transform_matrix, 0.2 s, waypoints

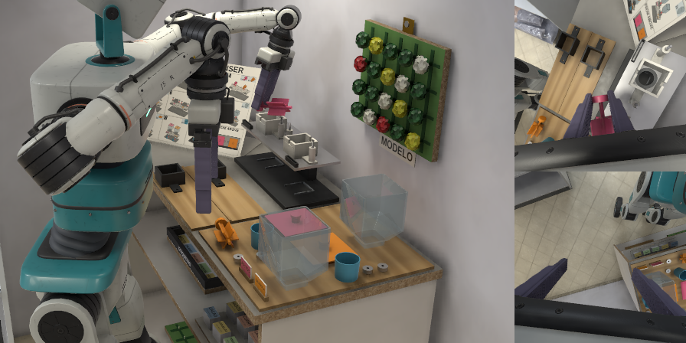R 301 -345 380, 0 0 -100, 0 100 0, 128. L 376 504 249, -29 -1 -96, 50 85 -16, 30. Base. Camera 403 -1470 908, -1 92 -40, 100 2 2
right matrix: -1.000 0.001 0.000 0.301 0.001 1.000 0.000 -0.345 0.000 0.000 -1.000 0.380; gripper: 0.128
left matrix: -0.814 0.505 -0.286 0.376 0.529 0.849 -0.007 0.504 0.239 -0.157 -0.958 0.249; gripper: 0.030
base: 0.000 0.000 0.000

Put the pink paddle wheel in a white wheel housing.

right matrix: -1.000 0.001 0.001 0.300 0.001 1.000 0.000 -0.345 -0.001 0.000 -1.000 0.380
left matrix: -0.922 0.232 -0.311 0.365 0.273 0.958 -0.094 0.527 0.276 -0.172 -0.946 0.248; gripper: 0.000
base: 0.000 0.000 0.001
